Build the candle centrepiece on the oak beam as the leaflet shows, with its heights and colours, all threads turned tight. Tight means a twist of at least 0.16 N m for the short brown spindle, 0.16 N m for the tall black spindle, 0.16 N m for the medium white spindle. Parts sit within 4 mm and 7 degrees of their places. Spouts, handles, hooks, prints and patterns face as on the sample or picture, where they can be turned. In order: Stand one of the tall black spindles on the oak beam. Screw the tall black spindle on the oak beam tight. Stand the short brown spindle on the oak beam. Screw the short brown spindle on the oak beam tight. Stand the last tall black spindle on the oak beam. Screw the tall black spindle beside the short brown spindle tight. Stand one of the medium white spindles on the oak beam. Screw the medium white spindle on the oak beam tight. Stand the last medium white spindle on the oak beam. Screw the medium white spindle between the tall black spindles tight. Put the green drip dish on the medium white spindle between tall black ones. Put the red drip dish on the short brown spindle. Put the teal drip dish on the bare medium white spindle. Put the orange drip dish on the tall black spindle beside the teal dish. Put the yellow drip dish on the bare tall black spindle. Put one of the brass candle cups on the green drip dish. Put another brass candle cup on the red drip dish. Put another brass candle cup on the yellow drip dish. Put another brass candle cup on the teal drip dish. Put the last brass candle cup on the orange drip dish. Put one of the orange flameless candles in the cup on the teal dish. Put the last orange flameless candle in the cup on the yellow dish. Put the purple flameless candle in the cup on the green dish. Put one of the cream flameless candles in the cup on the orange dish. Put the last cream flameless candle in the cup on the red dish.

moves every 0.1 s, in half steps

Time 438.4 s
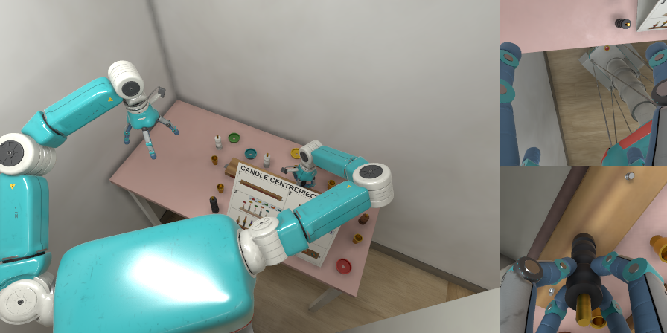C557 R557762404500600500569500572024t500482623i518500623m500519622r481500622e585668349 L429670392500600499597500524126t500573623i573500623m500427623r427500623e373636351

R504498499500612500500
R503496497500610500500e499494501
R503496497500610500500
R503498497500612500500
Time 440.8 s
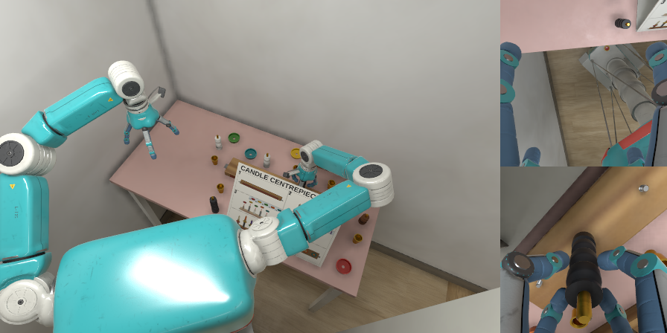C557 R557761404500600500541500591038t500474623i525500623m500525623r475500623e585668349 L429670392500600499597500524126t500573623i573500623m500427623r427500623e373636351

R500498500501390499500
R500498500500390500500
R500498500500390500500
R500496497501390501500
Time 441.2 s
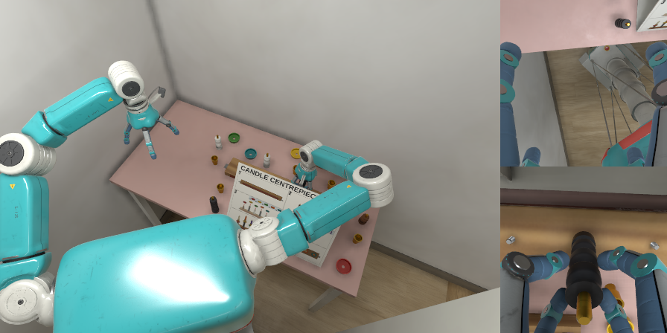C557 R557762404500600500452500588038t500474623i525500623m500525623r475500623e585668349 L429670392500600499597500524126t500573623i573500623m500427623r427500623e373636351

R500496497501388501500
R501498499501392499500
R500498500501390499500
R499498499500390500500e497498506
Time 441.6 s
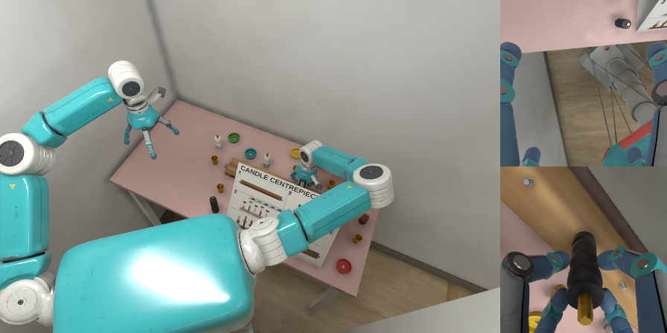C557 R557762404500600500403500524038t500474623i525500623m500525623r475500623e585668348 L429670392500600499597500524126t500573623i573500623m500427623r427500623e373636351

R500498497500390500500
R500496500501390499500
R501498499501390499500
R501498499500390500500
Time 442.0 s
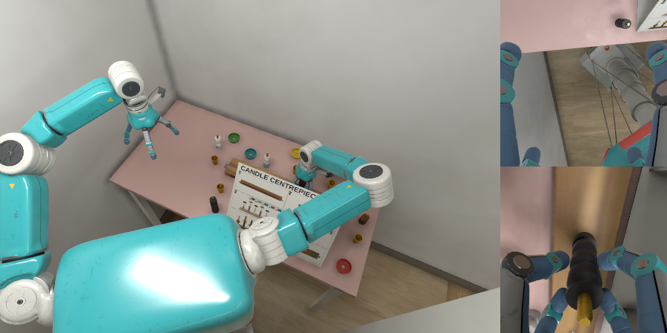C557 R557762404500600500416500446038t500474623i525500623m500525623r475500623e585668349 L429670392500600499597500524126t500573623i573500623m500427623r427500623e373636351

R501498499500390500500
R499496499501390501500
R499496499501390501500
R501498499501396499500
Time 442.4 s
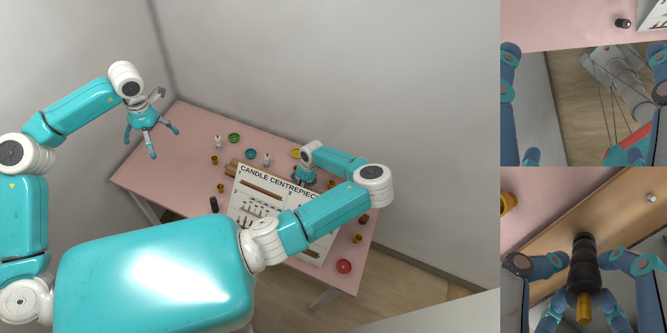C557 R557761404500600500482500402038t500474623i525500623m500525623r475500623e585668349 L429670392500600499597500524126t500573623i573500623m500427623r427500623e373636351

R501498499501434499500
R499496499500476500500
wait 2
R501498499
hold
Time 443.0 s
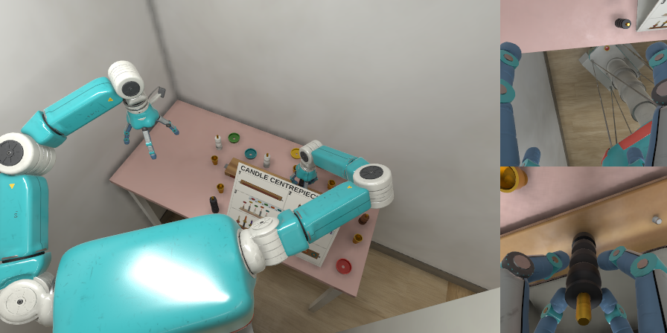C557 R557762404500600500501500400038t500474623i525500623m500525623r475500623e585669348 L429670392500600499597500524126t500573623i573500623m500427623r427500623e373636351

Rt500505500i496500500m500496500r504500500
R501498499500502500500
R500498500500508500500t500505500i495500500m500496501r504500500e499496501
R499498499500518500500t500505500i495500500m500496500r504500500e499496501
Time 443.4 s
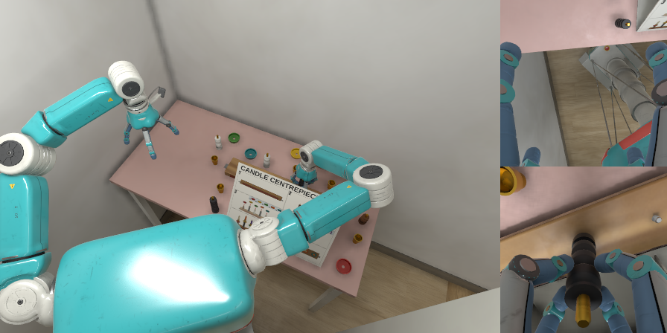C557 R557762404500600500497500400029t500480623i521500623m500522623r478500623e585668349 L429670392500600499597500524126t500573623i573500623m500427623r427500623e373636351

R500496497500544500500t500505500i495500500m500496500r504500500
R500498497500578500500t500503500i498500500m500499500r505500500
R500498497500600500500t500505497i494500497m500493497r506500497
R500498497499608501500t500512493i483500491m500482491r517500491
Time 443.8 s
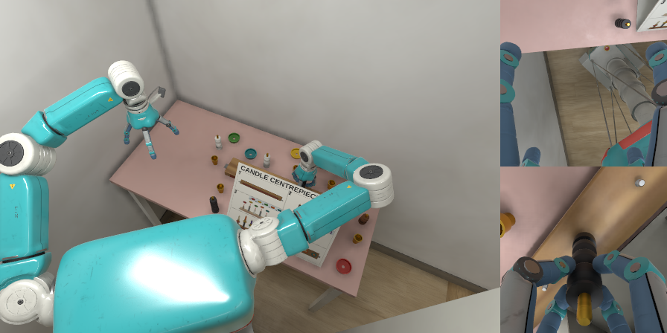C557 R557762404500600500441500419026t500481623i520500623m500521623r480500623e585668349 L429670392500600499597500524126t500573623i573500623m500427623r427500623e373636351

R501498499499610501500t500519489i473500484m500473484r525500484
R500498497500610500500t500520488i472500483m500472483r527500483
R499496499500610500500t500519489r526500484e499494501
R499496499499610501500
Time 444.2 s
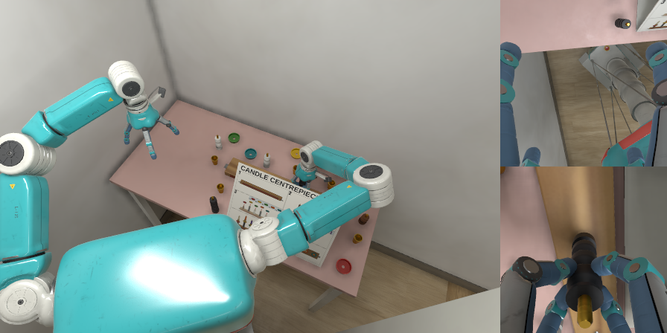C557 R557762404500600500401500488024t500483622i518500622m500520622r481500622e585668349 L429670392500600499597500524126t500573623i573500623m500427623r427500623e373636351

R499496499499610501500i474500484
R499496499500612500500
R500496500500610500500
R500496500500610500500
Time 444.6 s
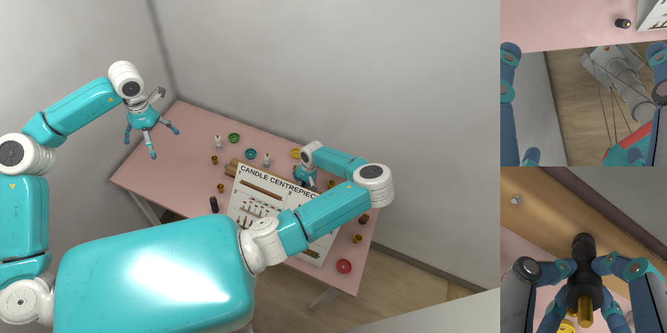C557 R557762403500600500424500565024t500483622i518500622m500520622r481500622e585668349 L429670392500600499597500524126t500573623i573500623m500427623r427500623e373636351

R499496501500610500500
R499496501500610500500
R501496501500610500500
R501496501500610500500e499494501
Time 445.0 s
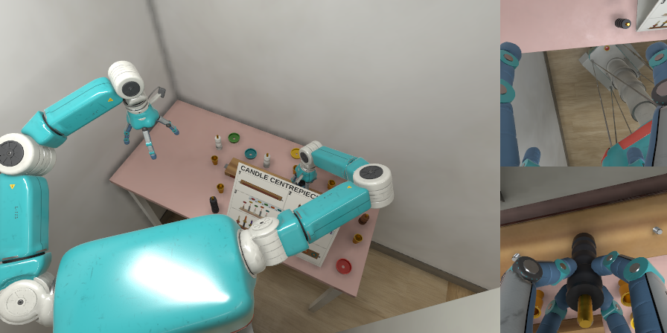C557 R557762403500600500495500600024t500483622i518500622m500520622r481500622e585668349 L429670392500600499597500524126t500573623i573500623m500427623r427500623e373636351

R501496501500610500500
R501496501500610500500
R501496501500610500500
R501496501500612500500
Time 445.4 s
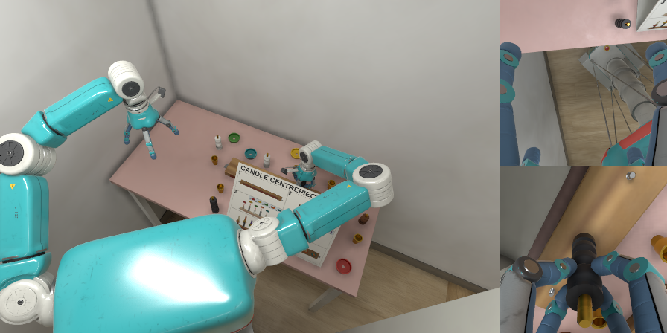C557 R557762403500600500569500572024t500483622i518500622m500520622r481500622e585668349 L429670392500600499597500524126t500573623i573500623m500427623r427500623e373636351

R503496500500612500500
R503496500500610500500
R503496500500610500500
R503496500500610500500
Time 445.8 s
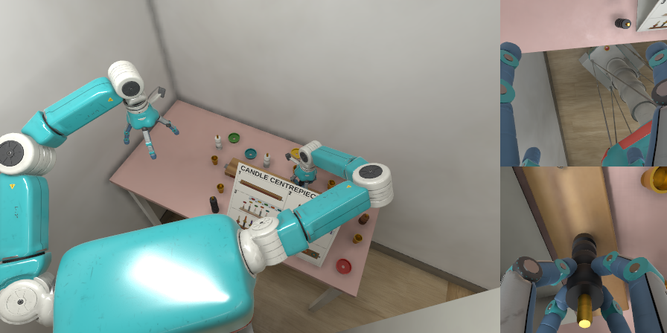C557 R557762404500600500600500508024t500483622i518500622m500520622r481500622e585668349 L429670392500600499597500524126t500573623i573500623m500427623r427500623e373636351

R504496499500610500500e499494501
R504496499500610500500
R504496499500586500500
R503496497500540500500
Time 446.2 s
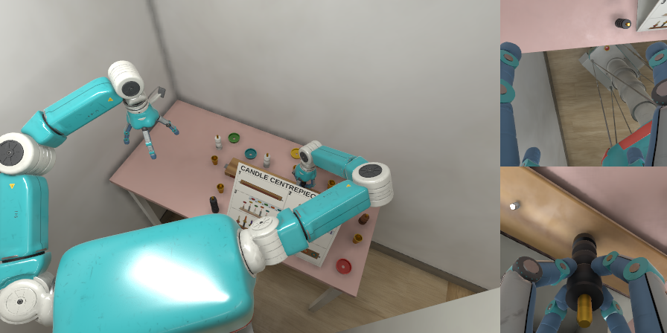C557 R557762404500600500576500435024t500483622i518500622m500520622r481500622e584668349 L429670392500600499597500524126t500573623i573500623m500427623r427500623e373636351

R503496497500510500500
hold
hold
Rt500510495i485500493m500485493r514500493
R503496497500496500500t500501500i499500500m500499500r501500500
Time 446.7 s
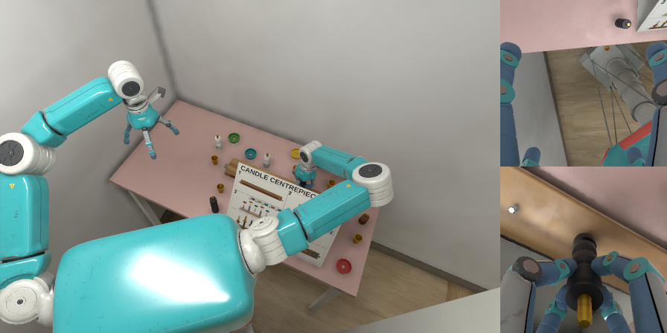C557 R557762404500600500575500434025t500482623i519500623m500520622r481500622e584668349 L429670392500600499597500524126t500573623i573500623m500427623r427500623e373636351

R503496497500486500500t500499500i501500500m500501500r499500500
R503496497500472500500t500498500i502500500m500503500r498500500
R503498497500440500500t500497499i503500499m500504499r497500499
R501498499500408500500t500497500i504500500m500504500r497500500
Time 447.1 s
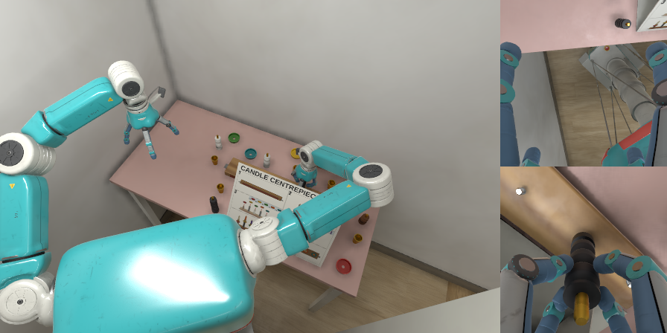C557 R557762404500600500593500463032t500478623i521500622m500523622r478500622e585668349 L429670392500600499597500524126t500573623i573500623m500427623r427500623e373636351

R499498499500394500500t500498499i503500500m500502500r497500500
R499498499501392501500r499500500
R500498497501390501500t500498500i502500500
R501498499501392499500m500501500r499500500
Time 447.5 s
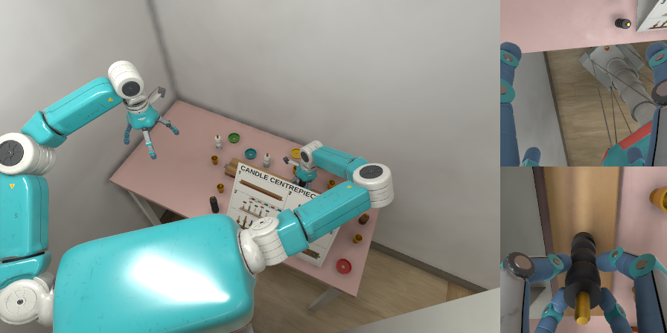C557 R557762404499600500591500541035t500476622i524500623m500524622r476500622e585668349 L429670392500600499597500524126t500573623i573500623m500427623r427500623e373636351

R499498499501390499500m500501501e499496501
R499498499500390500500r499500501
R500496500500390500500r499500501
R501496499500392500500t500499500i501500500
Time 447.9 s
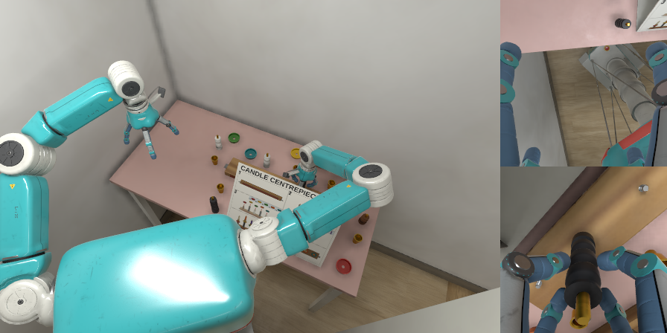C557 R557762404500600500532500595037t500475623i525500623m500526623r475500623e585668349 L429670392500600499597500524126t500573623i573500623m500427623r427500623e373636351

R501498499500390500500
R501498499501390501500
R499498499501392501500
R500496497501392499500
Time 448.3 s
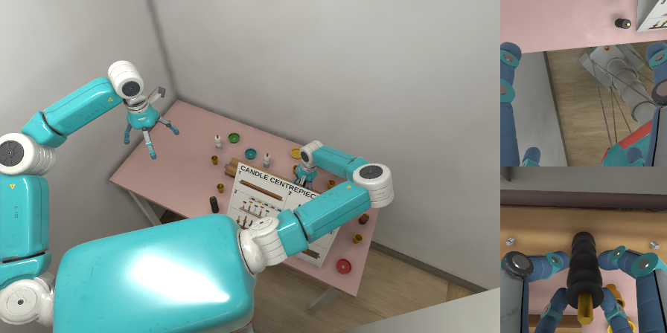C557 R557762404499600500463500593038t500474623i526500623m500526623r474500623e585668349 L429670392500600499597500524126t500573623i573500623m500427623r427500623e373636351

R500498497501390499500e499494501
R500498500500390500500
R500496500500390500500
R501498499501390499500
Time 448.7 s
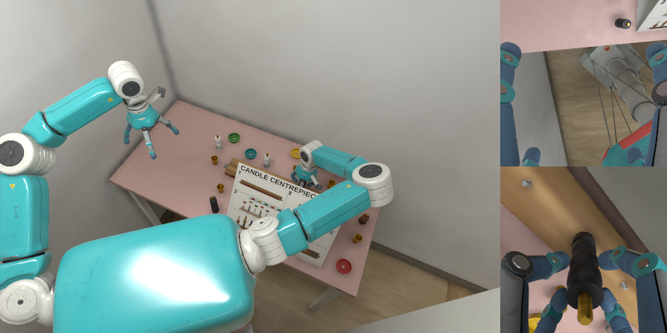C557 R557762404500600500404500526038t500474623i526500623m500526623r474500623e584668349 L429670392500600499597500524126t500573623i573500623m500427623r427500623e373636351

R500498497503392500500
R499496499501392501500
R500496500500392500500
R501498499501390499500
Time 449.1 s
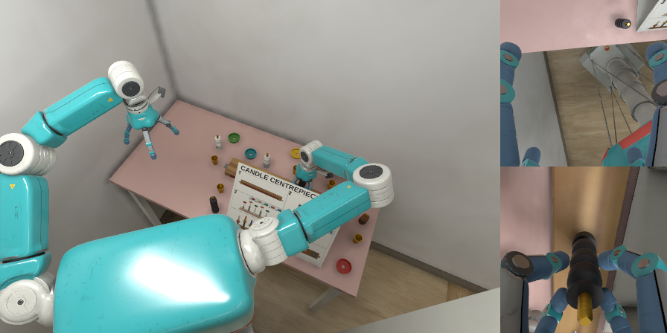C557 R557762404500600500414500448038t500474623i526500623m500525623r474500623e585668349 L429670392500600499597500524126t500573623i573500623m500427623r427500623e373636351

R500498497501390499500
R500498497500390500500
R500498500500390500500e497498506
R500498500500398500500
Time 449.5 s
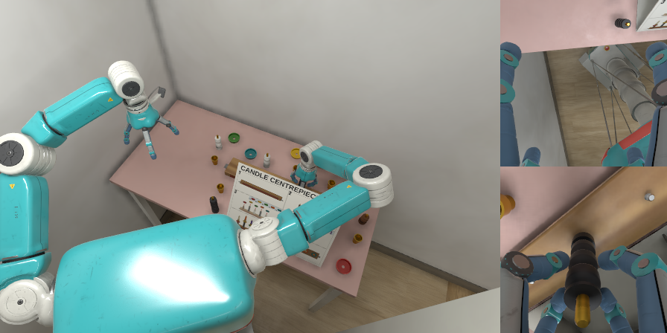C557 R557762404500600500479500402038t500474623i526500623m500525623r474500623e585668349 L429670392500600499597500524126t500573623i573500623m500427623r427500623e373636351

R500496500500436500500
R500498497500478500500
hold
hold
Rt500503501i497500501m500495500r505500500
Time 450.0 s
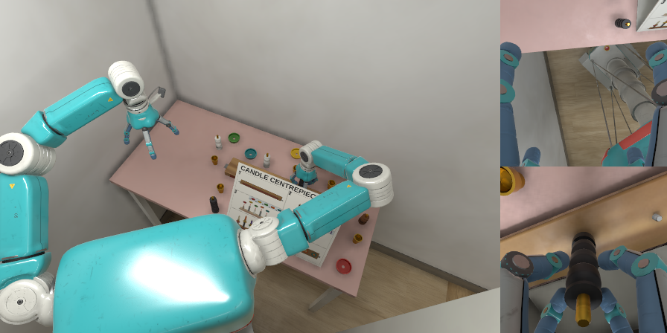C557 R557762404500600500498500400038t500474623i526500623m500525623r474500623e585668349 L429670392500600499597500524126t500573623i573500623m500427623r427500623e373636351

R501496499500504500500t500504501i496500501
R501496499500512500500t500505500i496500500m500494500r506500500
R501498499500528500500t500506500i494500500m500494500r506500500
R501498499500560500500t500506500i494500500m500494500r501500500
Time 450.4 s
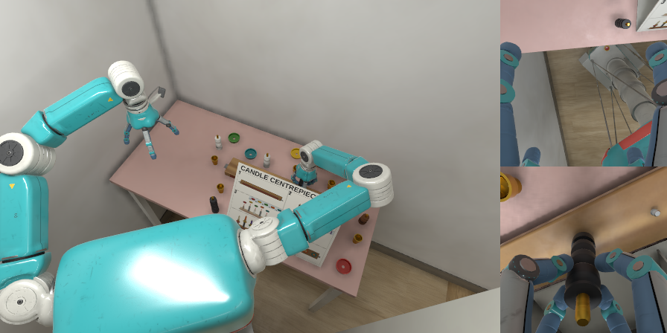C557 R557762404500600500487500401028t500479623i522500623m500521624r479500624e585668349 L429670392500600499597500524126t500573623i573500623m500427623r427500623e373636351

R500498500500590500500t500501500m500499499
R501498499500606500500t500503499i498500499m500495498r505500498
R499498499500610500500t500510495i488500494m500484493r516500493
R499498499500610500500t500516492i480500489m500476488r524500488
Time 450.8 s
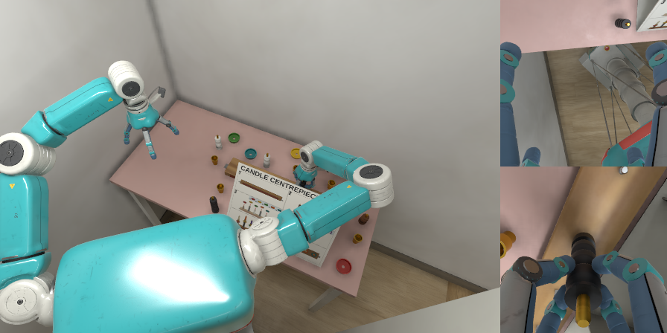C557 R557762403500600500424500435026t500481624i519500623m500520624r480500624e585668349 L429670392500600499597500524126t500573623i573500623m500427623r427500623e373636351

R500498500500610500500t500516491i479500488m500475486r524500487
R500496500500608500500i479500488
R500496500500608500500t500516492i478500488m500475486r524500487e499496501
R500496500500610500500t500518491i476500486m500473484r526500485
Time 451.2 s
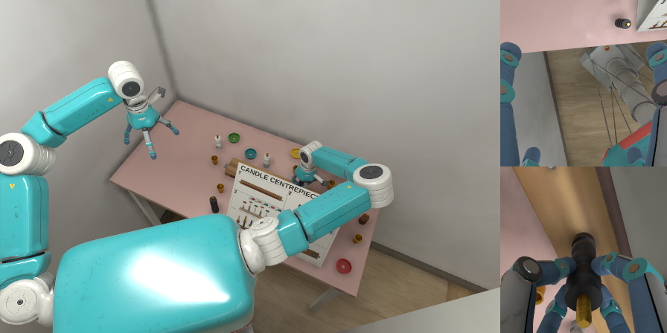C557 R557762403500600500401500511024t500482623i518500623m500519624r481500623e585668349 L429670392500600499597500524126t500573623i573500623m500427623r427500623e373636351

R500496500499610501500t500519490i475500485m500471483r528500484
R500496500499610501500t500520489i473500483m500469481r529500482
R501496501500608500500
R501496501500608500500t500520488
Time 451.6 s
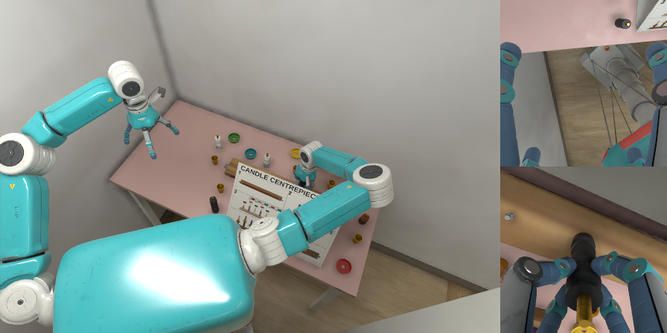C557 R557762403499600500432500574024t500482623i518500623m500519624r481500623e585668349 L429670392500600499597500524126t500573623i573500623m500427623r427500623e373636351

R503496500500610500500
R503496500500610500500
R503496500500610500500e497492503
R503496500499610501500
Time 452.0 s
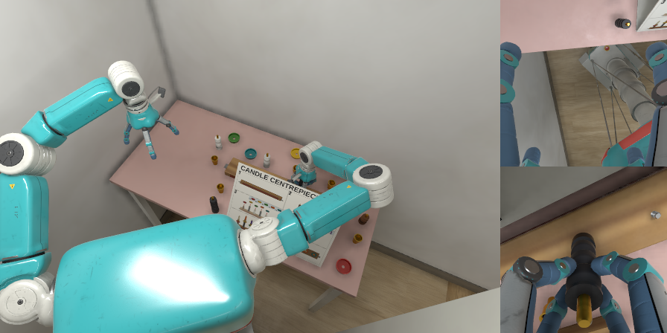C557 R557762403500600500517500599024t500482623i518500623m500519623r481500623e585668349 L429670392500600499597500524126t500573623i573500623m500427623r427500623e373636351

R503496500499610501500
R503496500500610500500
R503496500500610500500
R503496500500610500500
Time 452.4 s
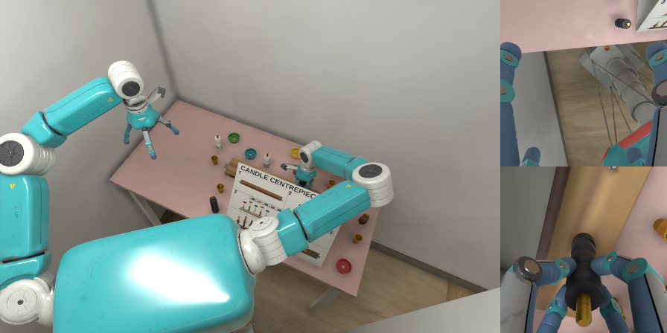C557 R557762404500600500584500555024t500482623i518500623m500519623r481500623e584668349 L429670392500600499597500524126t500573623i573500623m500427623r427500623e373636351

R503496500500608500500
R501496499500608500500
R503496497499608501500
R503496497499612501500
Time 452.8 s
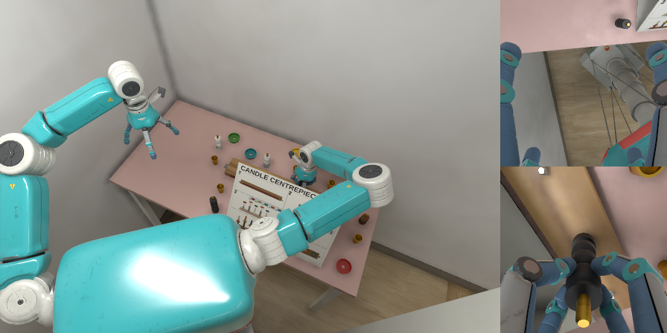C557 R557762404500600500599500488024t500482623i518500623m500519623r481500623e585668349 L429670392500600499597500524126t500573623i573500623m500427623r427500623e373636351

R503496497500606500500
R499498499501456499500
hold
R499498499
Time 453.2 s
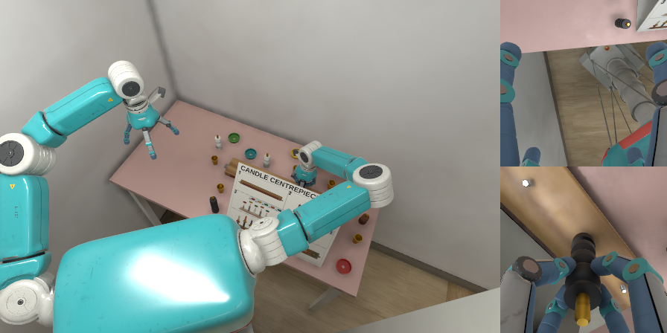C557 R557762404500600500594500466024t500481623i518500623m500518623r481500623e585669349 L429670392500600499597500524126t500573623i573500623m500427623r427500623e373636351

hold
hold
R499498499499516501500
R499498499499528501500
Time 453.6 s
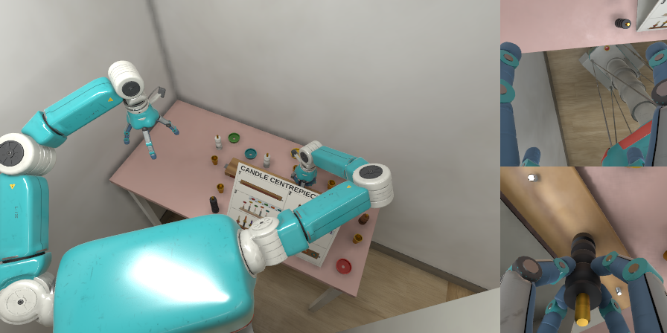C557 R557762404500600500596500471024t500481623i518500623m500518623r481500623e585669349 L429670392500600499597500524126t500573623i573500623m500427623r427500623e373636351

R499498499500522500500
hold
hold
R499498499501504501500
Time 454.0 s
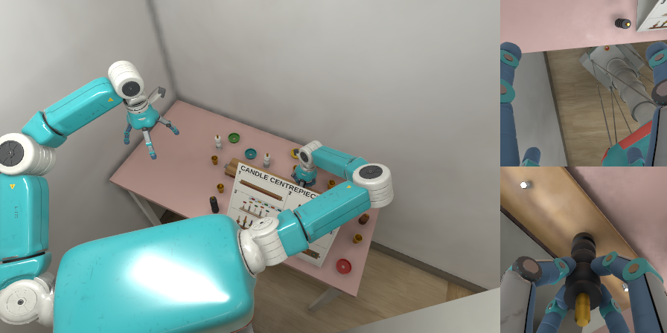C557 R557762404500600500593500463024t500481623i518500623m500518623r481500623e585669349 L429670392500600499597500524126t500573623i573500623m500427623r427500623e373636351

R499498499501508501500
hold
R499498499500504500500
hold
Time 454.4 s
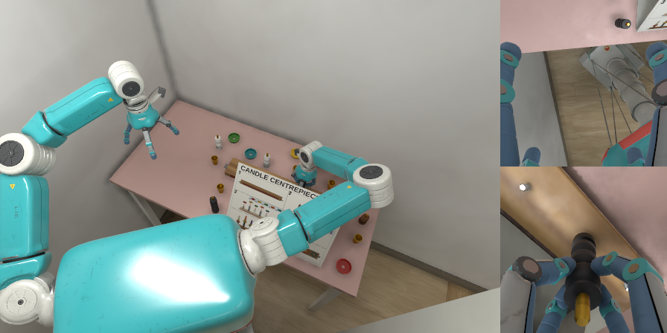C557 R557762404499600500592501460024t500481623i518500623m500518623r481500623e585669349 L429670392500600499597500524126t500573623i573500623m500427623r427500623e373636351

hold
Rt500511495i485500493m500484492r516500493
Rt500499500i499500500m500499500r501500500
Rt500498500i501500500m500501500r499500500
R500498500t500497500i502500500m500502500r497500500
Rt500497499i503500499m500503499r497500499
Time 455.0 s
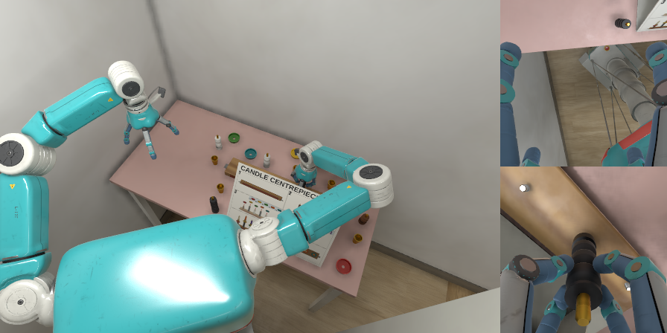C557 R557762404499600500591501459030t500479623i521500623m500521624r478500624e585669349 L429670392500600499597500524126t500573623i573500623m500427623r427500623e373636351

Rt500493499i507500499m500508499r492500499
Rt500486500i515500500m500517499r486500500
Rm500513500
hold
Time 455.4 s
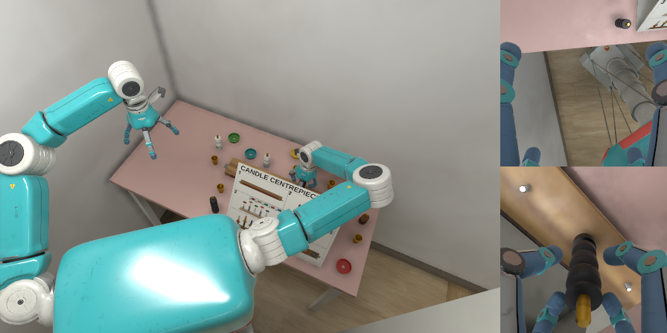C557 R557762404499600500591501459053t500467623i532500623m500533623r468500623e585669349 L429670392500600499597500524126t500573623i573500623m500427623r427500623e373636351

hold
hold
hold
R500482497
R500456497
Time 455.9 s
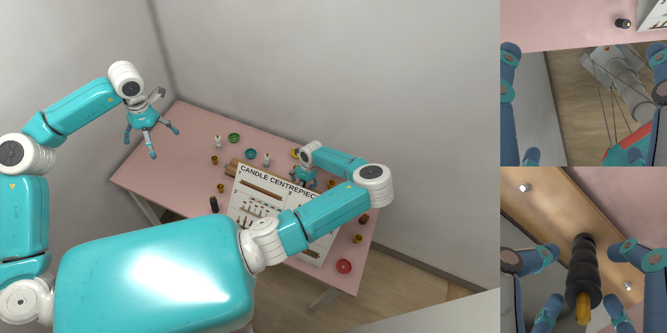C557 R557761404499600500591501459058t500464623i536500623m500536623r464500623e585668348 L429670392500600499597500524126t500573623i573500623m500427623r427500623e373636351

R504438493500496500500
R513432484500488500500
R524450473500478500500
R534478460500470500500
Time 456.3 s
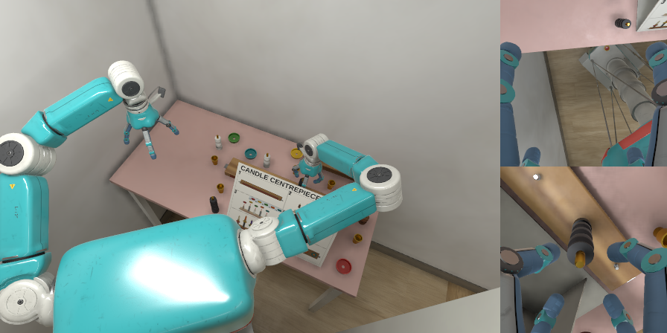C557 R560749401500600501594501467059t500464623i536500623m500536623r464500623e586660342 L429670392500600499597500524126t500573623i573500623m500427623r427500623e373636351

R541502453500464500500
R543512453500464500500
R542514454500464500500
R542514454500464500500
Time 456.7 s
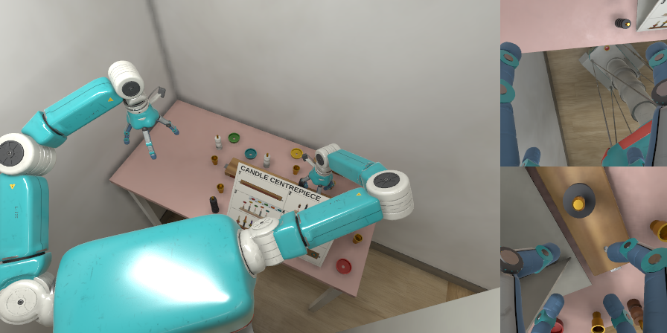C557 R569751391500600500600500493059t500464623i536500623m500536623r464500623e587654334 L429670392500600499597500524126t500573623i573500623m500427623r427500623e373636351

R545516457500464500500
R548516460500464500500
R549516467500462500500
R553516471500462500500
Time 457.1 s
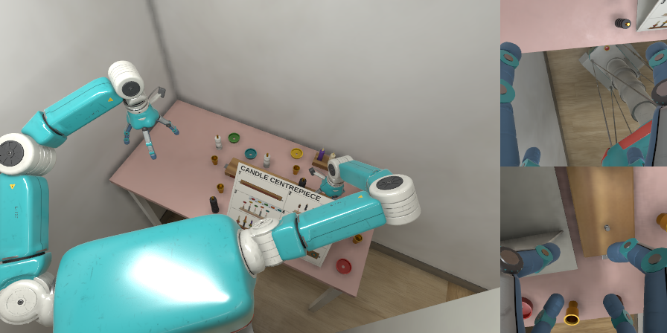C557 R579755382499600500598501521059t500464623i536500623m500536623r464500623e587651330 L429670392500600499597500524126t500573623i573500623m500427623r427500623e373636351

R558516475500464500500
R558518478500464500500
R558518481501462501500
R558516484501462501500
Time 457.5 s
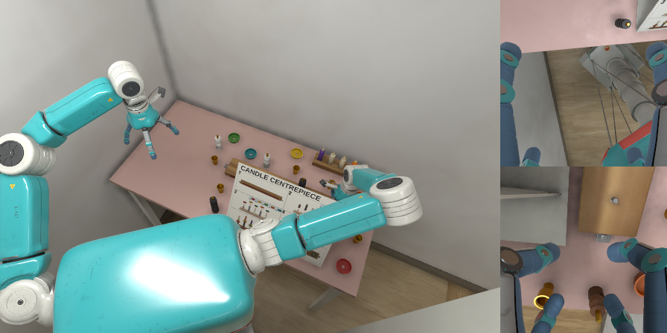C557 R591759378499600500588501547059t500464623i536500623m500536623r464500623e587651329 L429670392500600499597500524126t500573623i573500623m500427623r427500623e373636351

R559516485501462499500
R559516488501462499500
R559516488500464500500
R559516491500464500500
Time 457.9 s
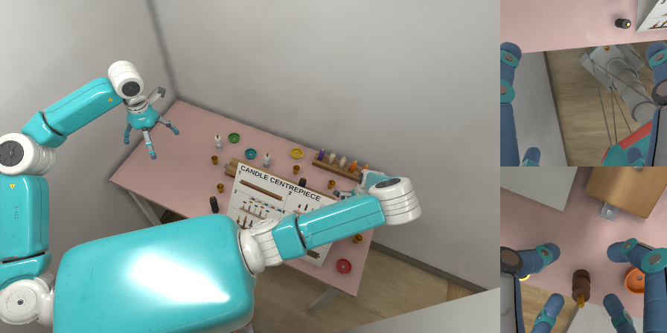C557 R604763375499600500572501569059t500464623i536500623m500536623r464500623e588654330 L429670392500600499597500524126t500573623i573500623m500427623r427500623e373636351

R561516492501462499500
R561516492501462499500
R558514495501466499500
R547512498500472500500
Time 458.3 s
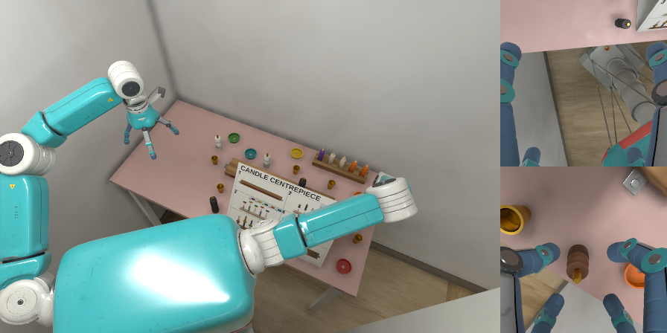C557 R616766373499600500554500584059t500464623i536500623m500536623r464500623e589659334 L429670392500600499597500524126t500573623i573500623m500427623r427500623e373636351

R530506498500480500500
hold
R503498497
hold
